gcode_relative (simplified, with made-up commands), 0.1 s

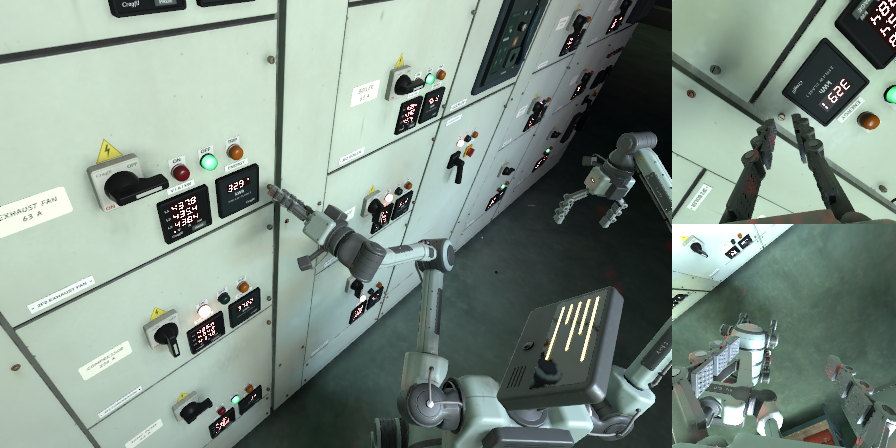R 467 -215 1165, 0 0 -100, 0 -100 0, 116. L 362 558 1256, 70 71 0, -55 54 64, 25. Camera -320 511 1805, 74 -8 -67, -1 -99 12

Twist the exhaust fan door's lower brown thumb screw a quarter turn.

T2 G91 G1 X5.0 Y5.0 Z-0.3
